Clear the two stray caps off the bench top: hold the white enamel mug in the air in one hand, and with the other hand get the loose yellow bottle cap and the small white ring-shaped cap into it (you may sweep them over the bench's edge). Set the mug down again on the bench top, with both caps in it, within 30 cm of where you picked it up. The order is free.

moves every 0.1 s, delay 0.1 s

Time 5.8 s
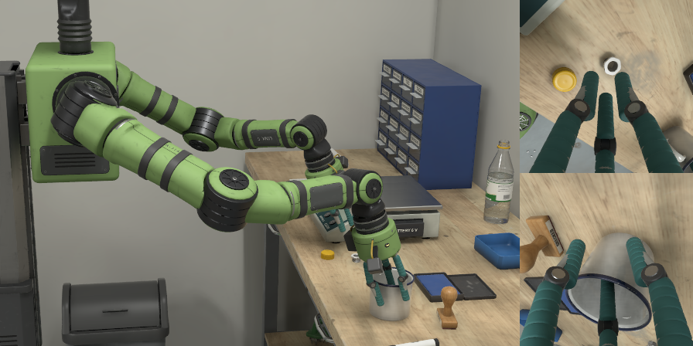C518 R567685627532595502412530463037e489626590 L550680705538592501592462502018e469636741

R500500500500500500472
hold
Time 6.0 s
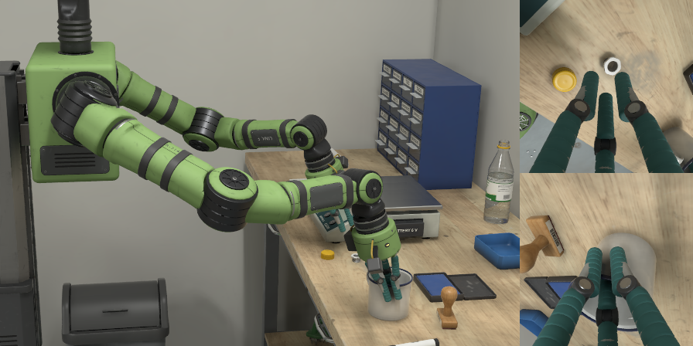C518 R567685627532595502412530463009e489626590 L550680705538592501592462502018e469636741

hold
R500499500
R496492503
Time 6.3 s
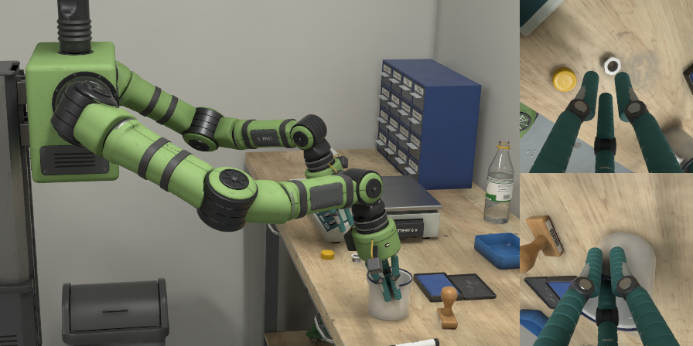C518 R567685627531595503412530463009e489626590 L550680705538592501592462502018e469636741

R490484508
R478481518501499500500
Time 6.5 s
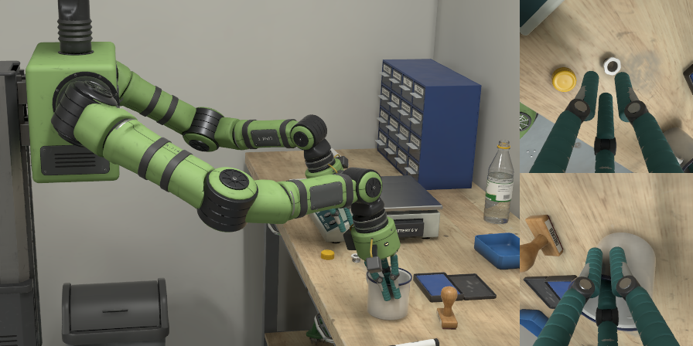C518 R566684628532595502412530463009e489626590 L550680705538592501592462502018e469636741

R466483527502498500500
R455491535503497500500e491502486
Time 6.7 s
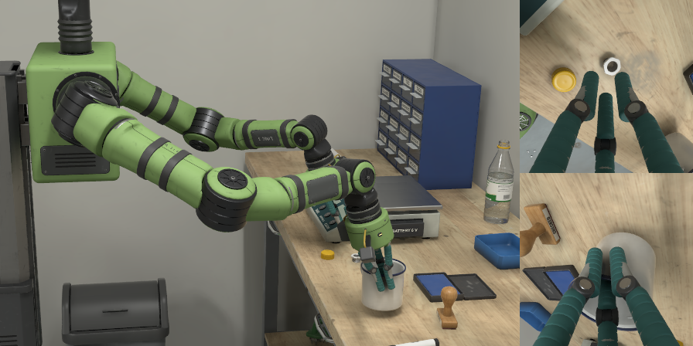C518 R562680631532595503412530462009e488625588 L550680705538592501592462502018e469636741

R450496539503496500500
R447501541503496501500
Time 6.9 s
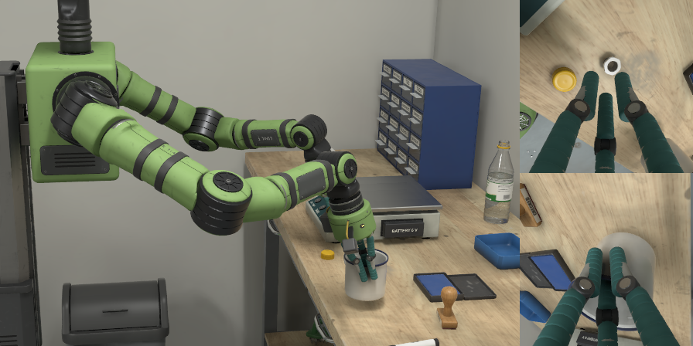C518 R554679637532595505413532461009e487625585 L550680705538592501592462502018e469636741

R446502542503496501500
R447501543503496501500
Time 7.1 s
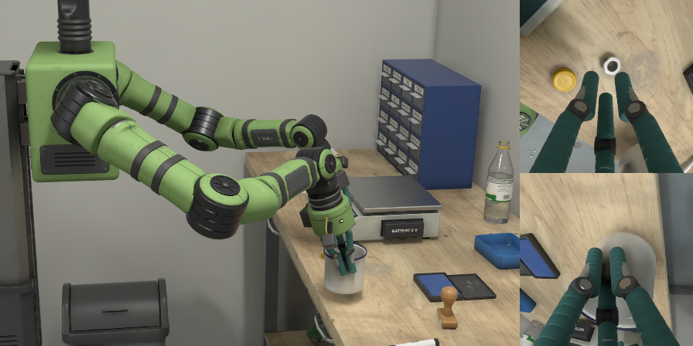C518 R544679644532595507414532460009e485627584 L550680705538592501592462502018e469636741

R447501543503495501500
R449502542503495500500
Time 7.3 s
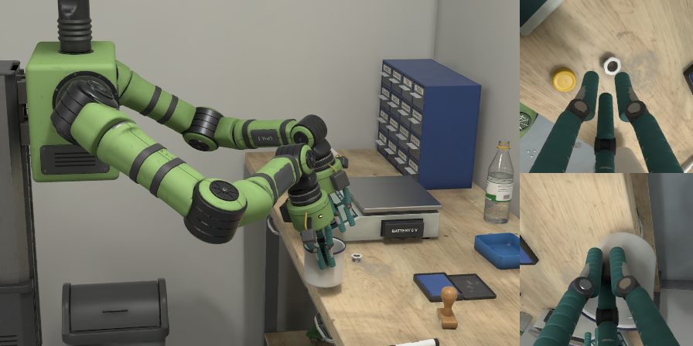C518 R534679652531594510415533458009e484629584 L550680705538592501592462502018e469636741

R452506542503495500500 L500500500
R462512542503496500500 L500504500500499500500
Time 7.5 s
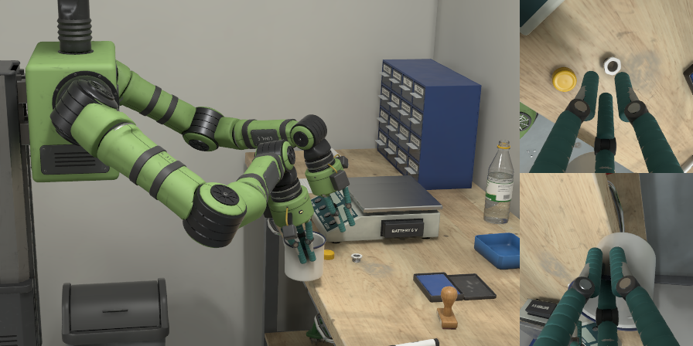C518 R525680659531594512417533456009e484631586 L550680705538592501592462502018e469636741

R472520542503496501500e503517526 L500510501500498500500
R485530541503496501500e502517529 L501519503500497500500
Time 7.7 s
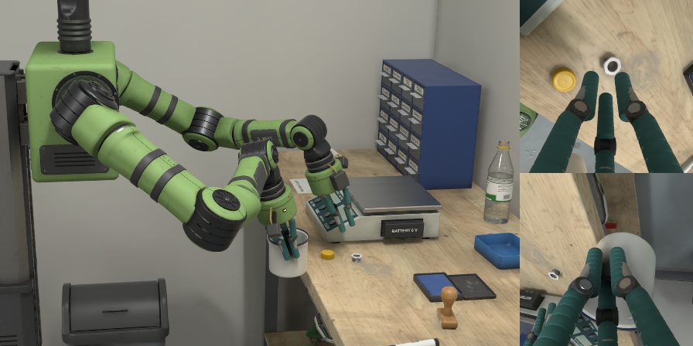C518 R518682667531594514418534454009e484635590 L550681705538592501592462502018e469636741

R494537541503496500500 L501526505500496500500e498505499
R500541540503497500500 L501528504e499502500
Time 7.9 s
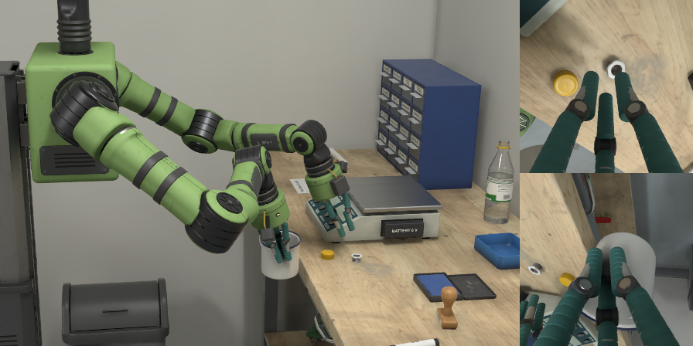C518 R515688674530594517419534453009e484638595 L550684706538592502592462504018e469637740

R501541540503497499500 L500526503500497500500e499502500
R501538536502497500500 L500521502
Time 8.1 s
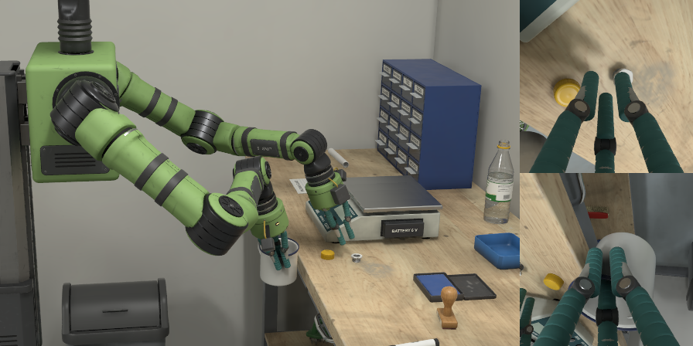C518 R515695681529594518419535452009e484641601 L551690707538592503592462506018e468638740

R501534532502496500500 L500517501
R501525524502497500500 L500512500
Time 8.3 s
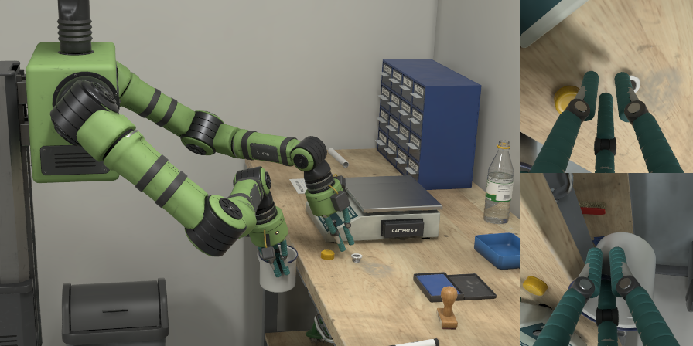C518 R515702688529594520420535451009e483644607 L551693707538592503592462507018e468638740

R501516516 L500507499
R501507507 L500503500
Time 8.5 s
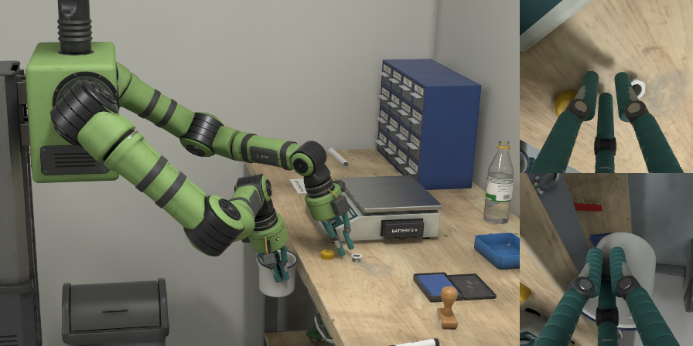C518 R515707693529593521421536450009e482646612 L551695707538592503592462507018e468639739

R500503502
L500500500
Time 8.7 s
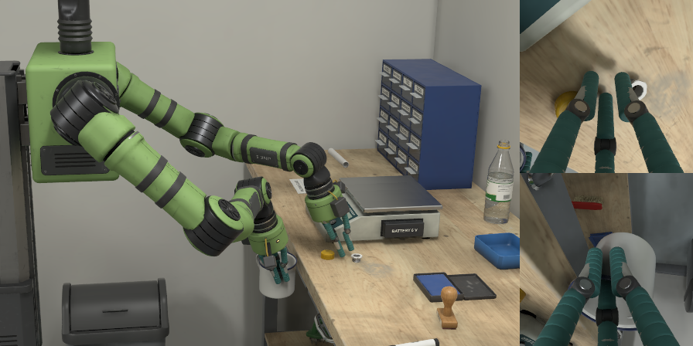C518 R515708694529593522422536449009e482647614 L551696707538592503592462507018e468639739

hold
hold
L492500500498500501500
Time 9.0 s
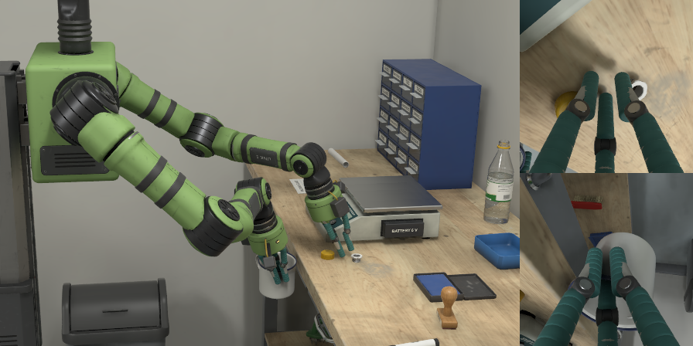C518 R515708694529593522422536450009e482647614 L551696707538592503592462507018e468639739

L482500499497501501500
L468500499495501502500
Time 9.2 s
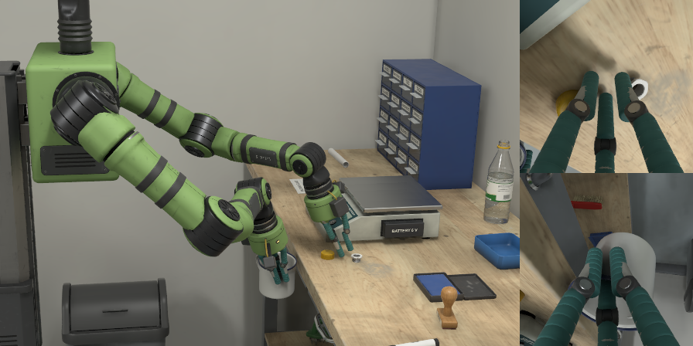C518 R515708694529593522422536450009e482647614 L549696707538593502592462508018e468639740

L458500499494501502500
R500499500 L454500499493501502500
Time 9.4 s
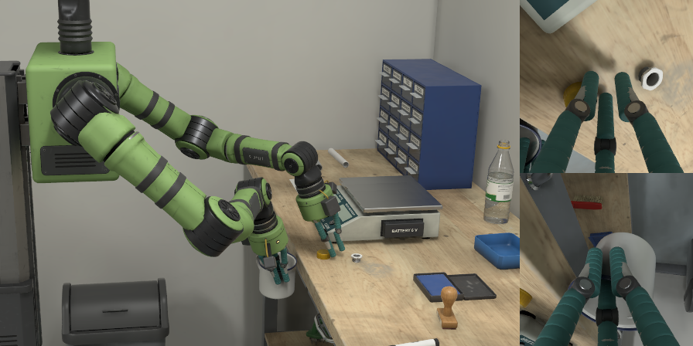C518 R515708694529593522422536450009e482647614 L544696706537593499593463508018e465642744

L455500499493501502500
L465500498494501502500
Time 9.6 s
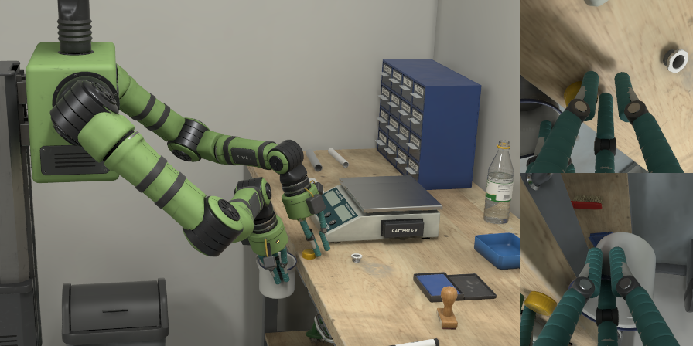C518 R515708694529593522422536450009e482647614 L535696706536593495593464509018e460645749

L476499498496501502500
L494492498499502501500
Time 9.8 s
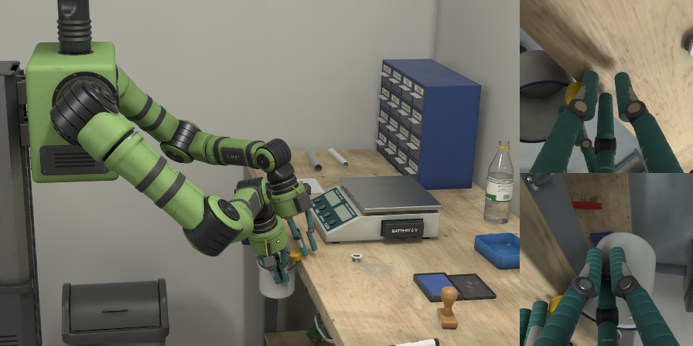C518 R515708694529593522422536450009e482647614 L529696706535593491593465510018e455648754

L510484497501503499500
R500500500501500500500 L530481495503504497500
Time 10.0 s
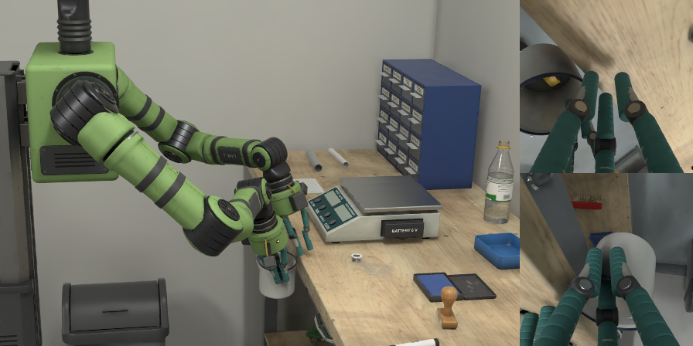C518 R515708694529593522422536450009e482647614 L528694705535593490594466509018e453648755

L543485493504505495500
L554491491505506495500
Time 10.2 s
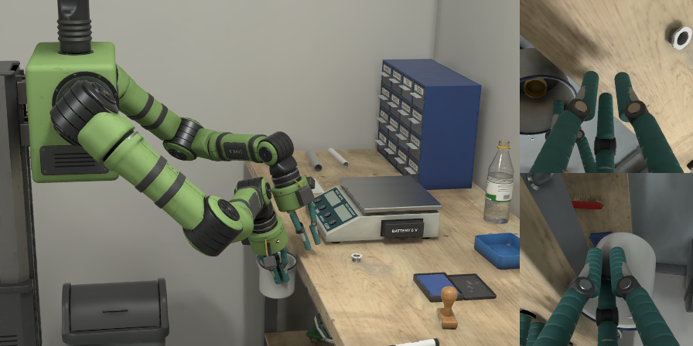C518 R515708694529593522422536450009e482647614 L533691705537593491593464506018e456646754

L558497491505506494500
L559499491505506494500
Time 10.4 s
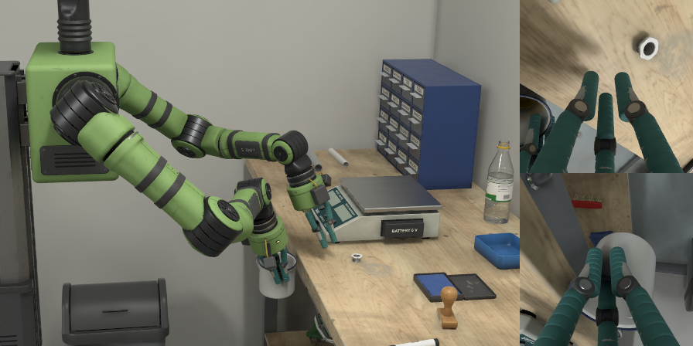C518 R515708694529593522422536450009e482647613 L543689703539592492592461501018e462643749

L556502491505506494500
L546506493504505495500
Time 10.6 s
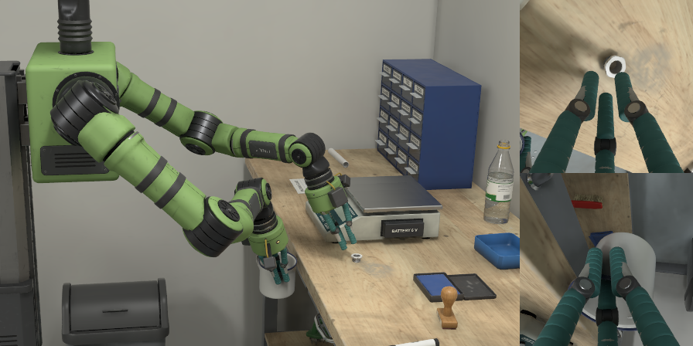C518 R515708694529593522422536450009e482647613 L554690702542591494591458496018e468639742

L534512495503503496500
L519516498502502497500
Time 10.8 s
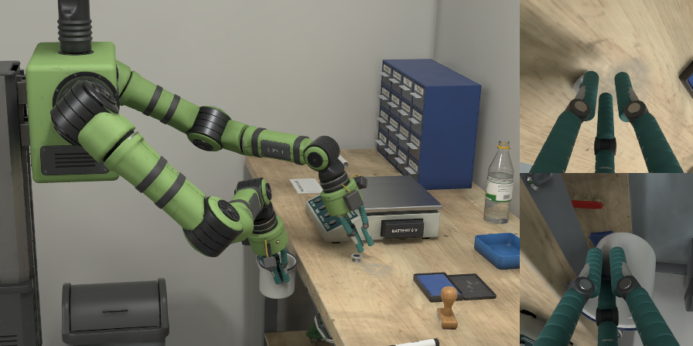C518 R515708694529593522422536450009e482647613 L562691701544590495590456492018e473634733

L508515499
L502511500
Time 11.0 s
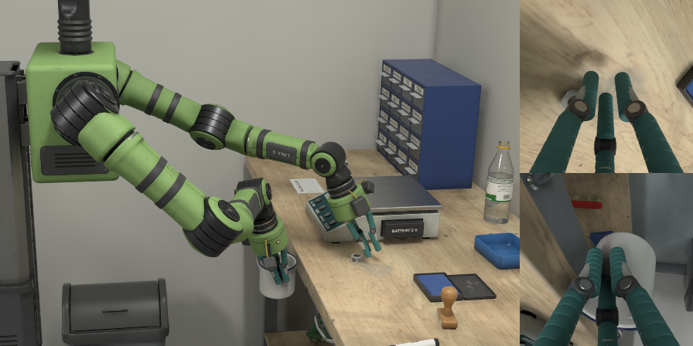C518 R515708694529593522422536450009e482647613 L565694700545589495589455491018e475631727

L500506500
hold
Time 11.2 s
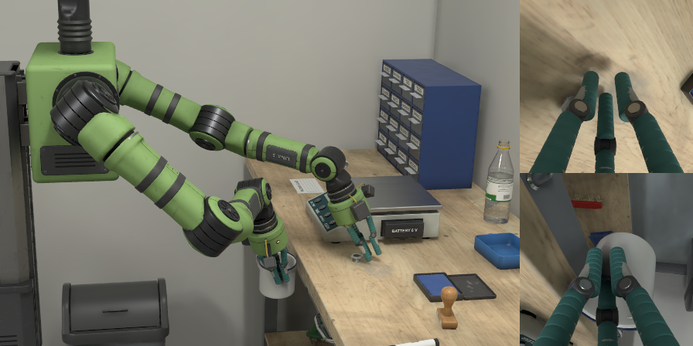C518 R515708694529593522422536450009e482647613 L566696700545589495589454491018e475631725

hold
hold
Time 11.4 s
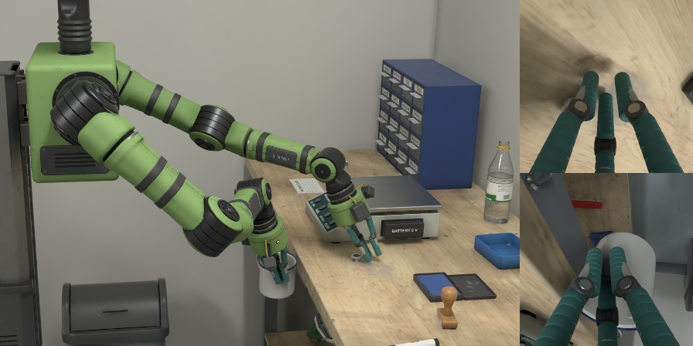C518 R515708694529593522422536450009e482647613 L566696700545589495588454491018e475631725

L492500501499500501500
L483500503498500502500
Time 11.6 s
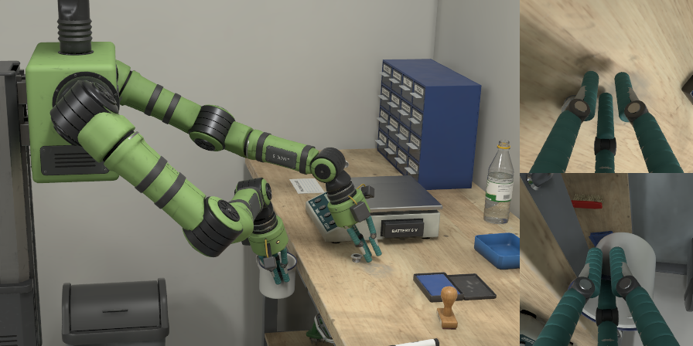C518 R515708694529593522422536450009e482647613 L566696700545589495588454491018e475631725

L470500505498500503500
L461500506497501504500
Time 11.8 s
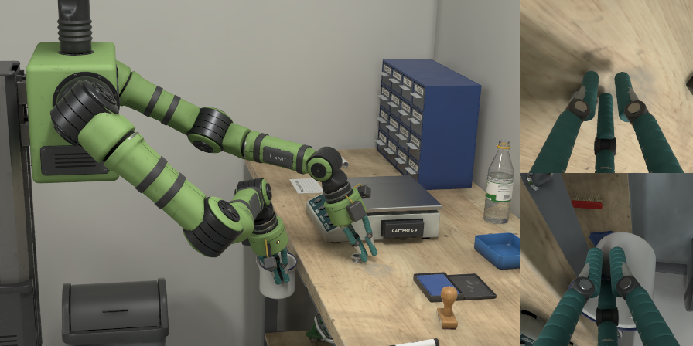C518 R515708693529593522422536450009e482647613 L562696701544589494589455491018e473633728

L454501507497501505500
L452501507496501505500
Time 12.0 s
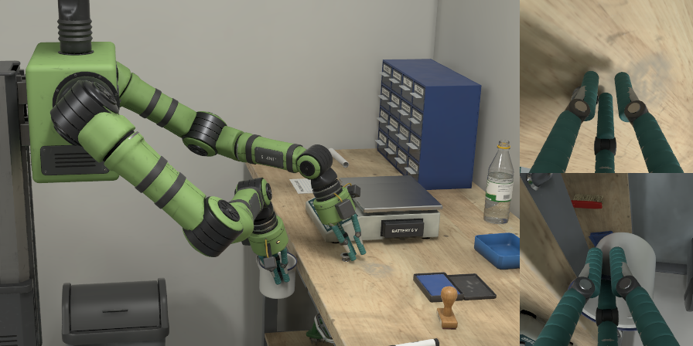C518 R515708694529593522422536450009e482647613 L555696701542590492590457491018e470638736

L452501506496501506500
L453500506496501506500
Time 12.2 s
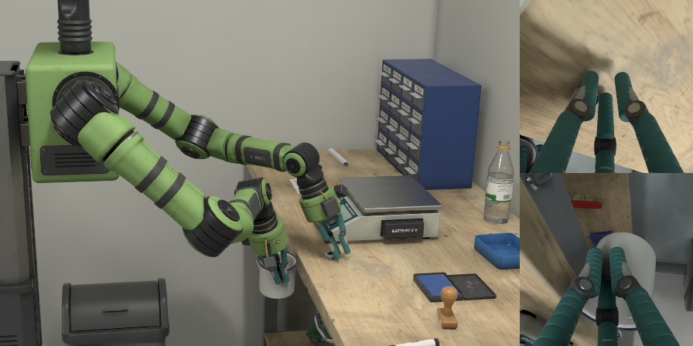C518 R515708694529593522422536450009e482647613 L546696703540591490591459492018e465642743

L455500506496501506500
L458500506496501505500
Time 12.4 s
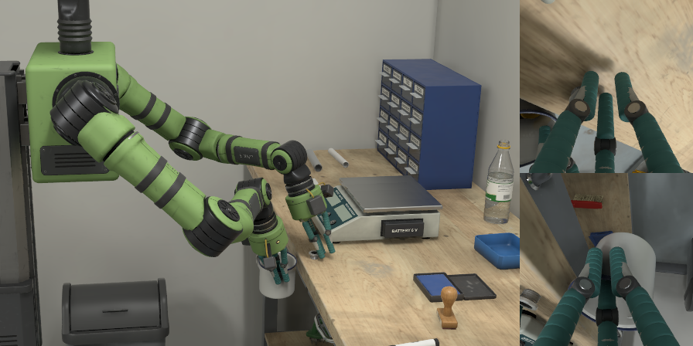C518 R515708694529593522422536450009e482647613 L538696703537592488592462492018e460644749

L466501504497501504500
L476499503498501503500
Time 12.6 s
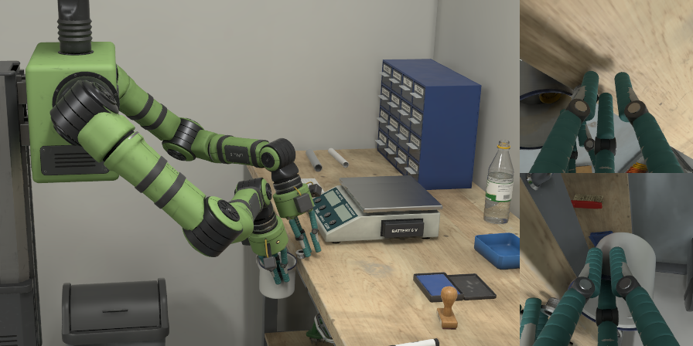C518 R515708694529593522422536450009e482647613 L530696704534593485593465493018e456646754

L486491502
L491481502
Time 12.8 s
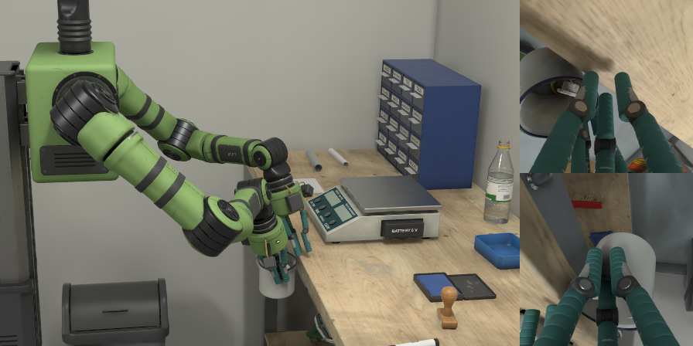C518 R515708694529593522422536450009e482647613 L526696705533593484594466492018e453647757

R500499500 L491468502
L489459502
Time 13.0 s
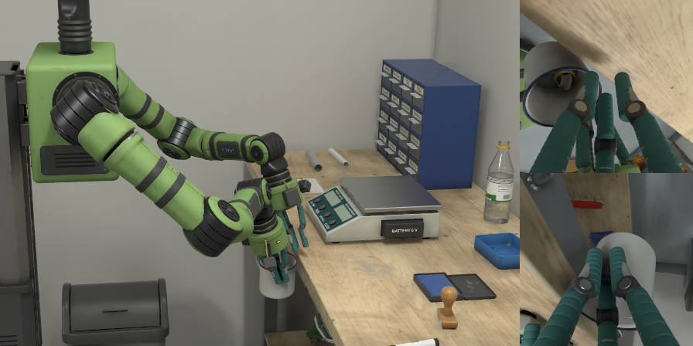C518 R515708694529593522422536450009e482647613 L524692705532593484594466492018e452647758

L490461501
L492472501
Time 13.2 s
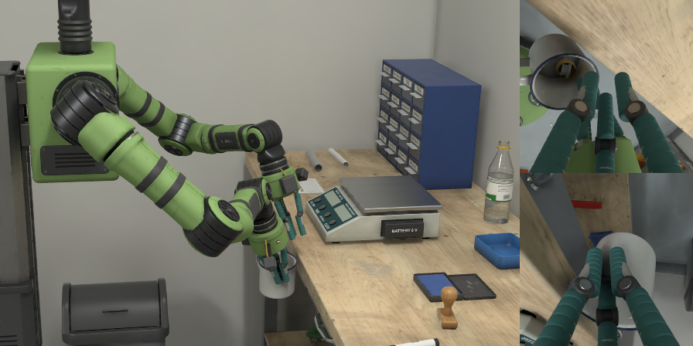C518 R515708694529593522422536450009e482647613 L522684705533593484594466492018e453645760

L496485500
L499494500
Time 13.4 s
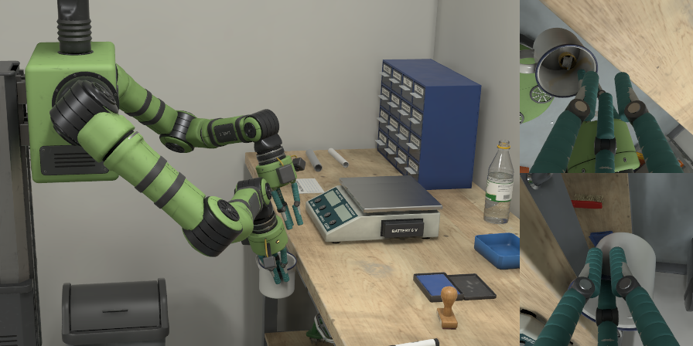C518 R515708694529593522422536450009e482647613 L521679706532593484594466492018e453643762

hold
hold
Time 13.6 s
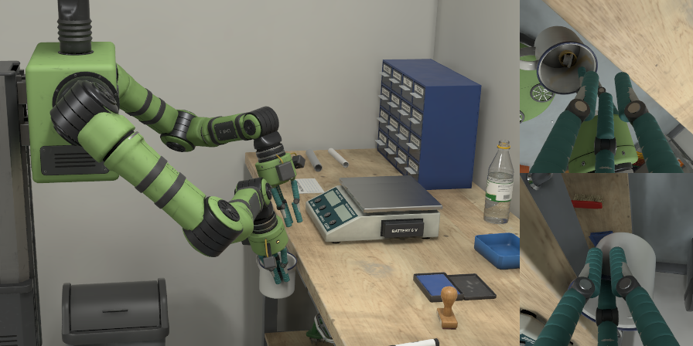C518 R515708694529593522422536450009e482647613 L521678706532593484594466492018e454643762

hold
R500494497 L498498506
R499488492499500500500 L497495514499500499500
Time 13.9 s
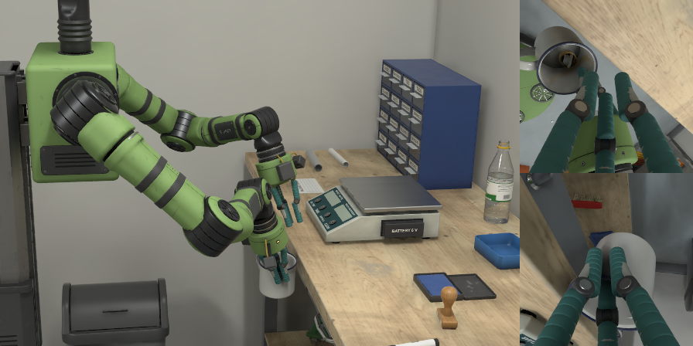C518 R515708694529593522422536450009e482647613 L521678706532593484594466492018e454643762

R499475485 L494491526499500498500e485493524
R498465478498499500500 L492488535498500497540e479490531
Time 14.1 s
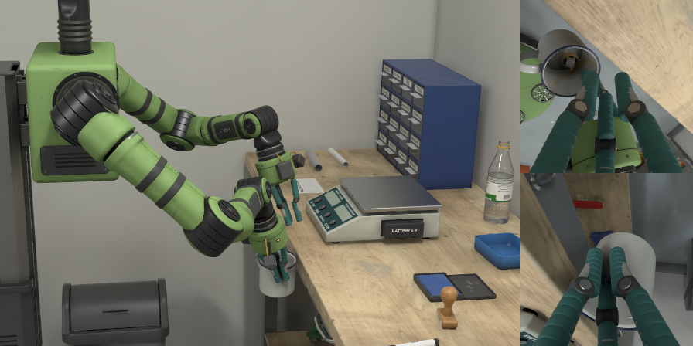C518 R515706693529593522422536450009e482647612 L520678707532593484594466492018e453643763

R498456473498499499500 L490487541498500497540
R499453470497499499500 L490488542498500498540
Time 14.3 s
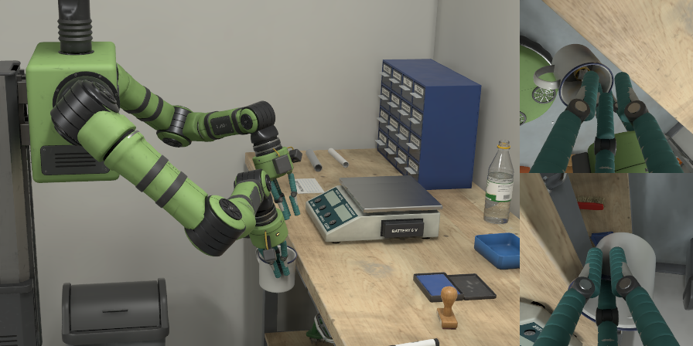C518 R515701689529593521422536449009e483645609 L519676713534592483593464493021e449641768

R502455470497500500500 L490490539499500499540
R509460469496500500500 L492492534500500499540
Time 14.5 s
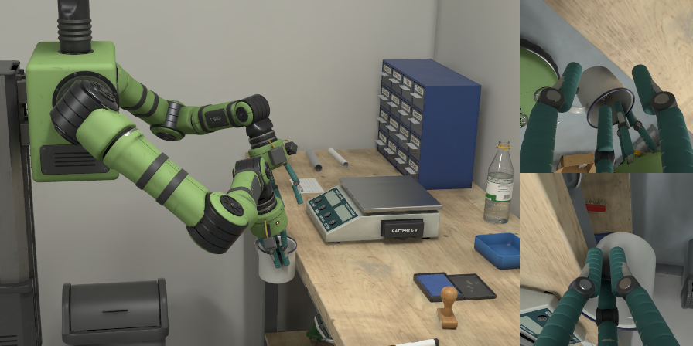C518 R515692684530593520422536448009e484641604 L517673721536591481592463493061e444639774

R519470469496499500500e508477479 L494494526500500500530
R530479468 L496497517
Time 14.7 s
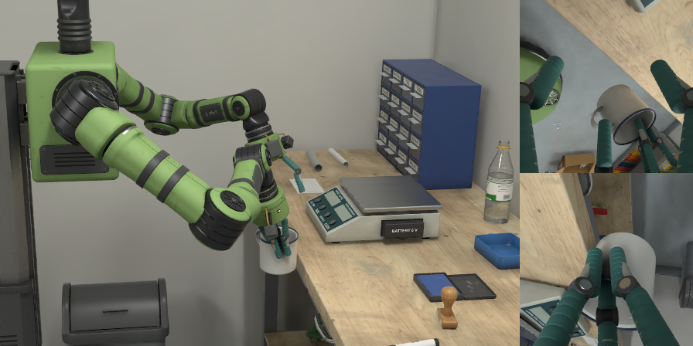C518 R516685678530594518422535447009e486638600 L515672727536591481592462493095e440637779

R541488468497499499500 L498498508
R548494467497500499500
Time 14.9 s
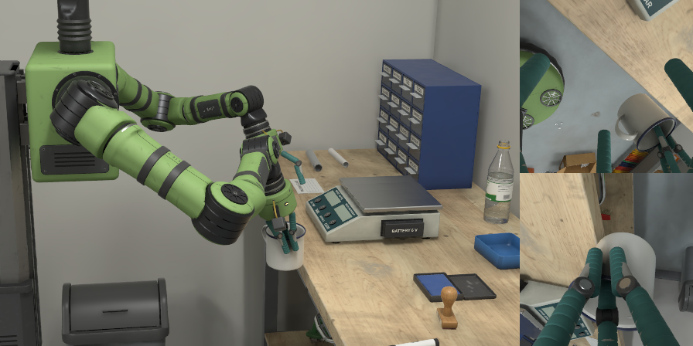C518 R521680673530594516423534446009e487634596 L514671731536591481592462493102e438636781

R552497467496500499500
R552498468497500499500
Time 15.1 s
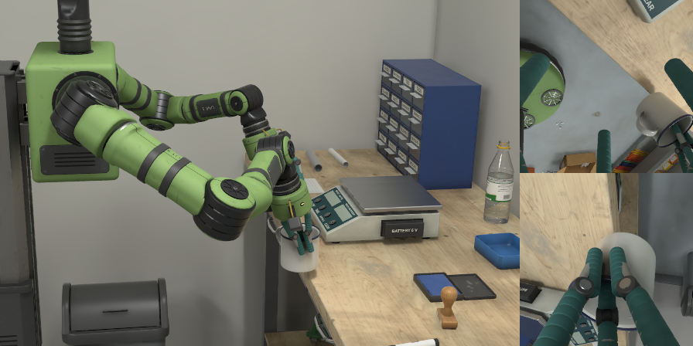C518 R529679667530594514423533445009e488631593 L514671732536591481592462494102e437635781

R547501471498499499500
R540504475498499499500
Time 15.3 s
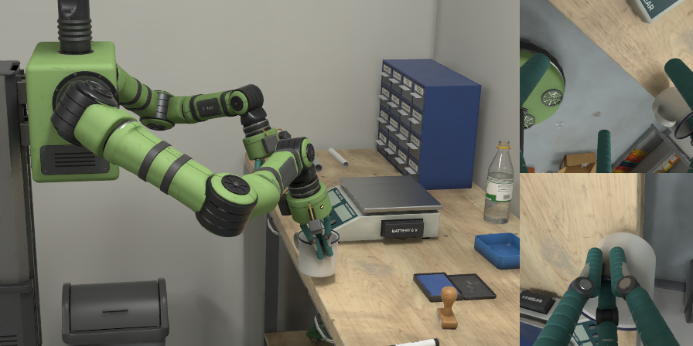C518 R539679661530595512424532444009e489629593 L514671732536591481592462493102e437635781

R529511482 L500500500
R519514489
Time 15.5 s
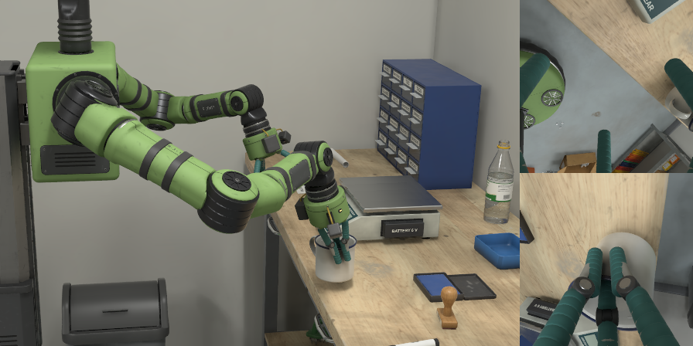C518 R547680657530595511424531443009e489627593 L514671732536591481592462494102e437635781

R509515495
R504511497
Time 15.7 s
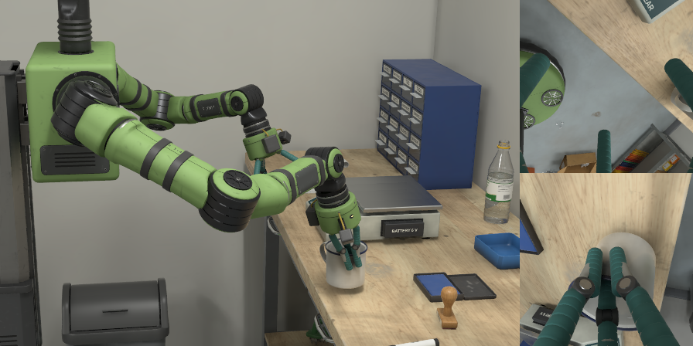C518 R551682654531595511424531443009e490627594 L514671732536591481592462493102e437635781

R502505499
hold
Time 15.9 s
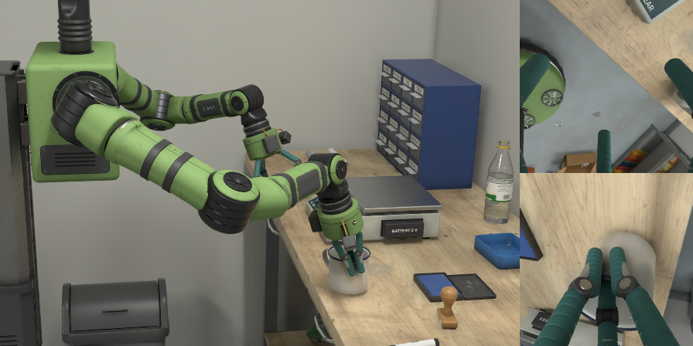C518 R552685654531595511424531443009e489628594 L514671732536591481592462494102e437635781

hold
hold
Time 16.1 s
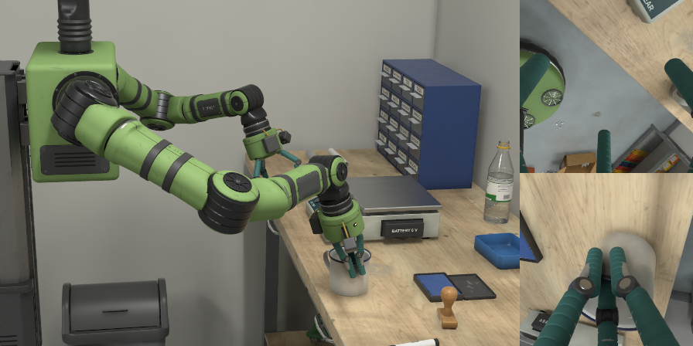C518 R552685653531595511424531443009e489628594 L514671732536591481592462494102e437635781

R499500500500500500529
hold
hold
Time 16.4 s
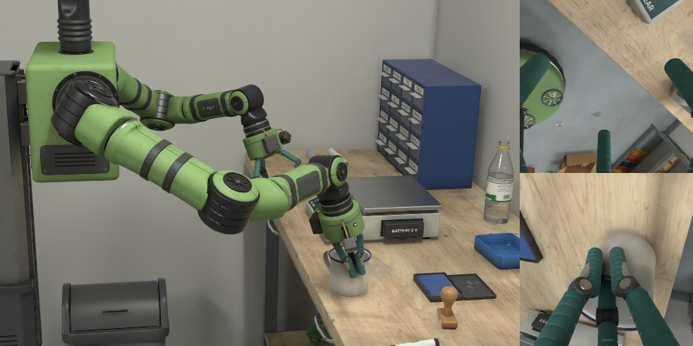C518 R552685654531595511424531443009e489628594 L514671732536591481592462494102e437635781

R500501500
hold
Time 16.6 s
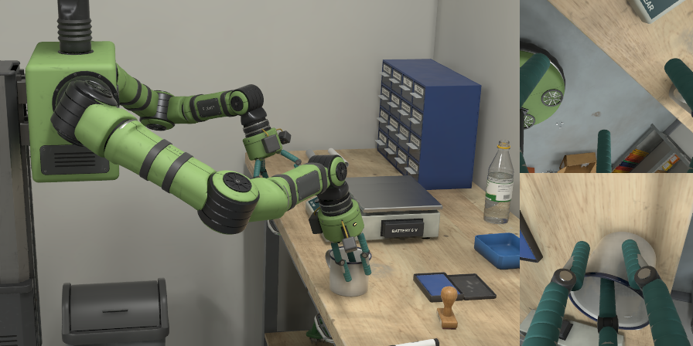C518 R552685654531594511424531443038e489628594 L514671732536591481592462494102e437635781

hold
R498496500
